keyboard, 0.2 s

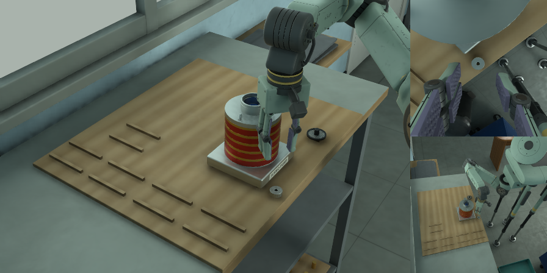R 141 645 862, 0 100 0, 97 0 24, 42. Base. Camera 780, 0 59 81, 100 1 0

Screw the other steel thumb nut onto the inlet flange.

> f40 s7 q11
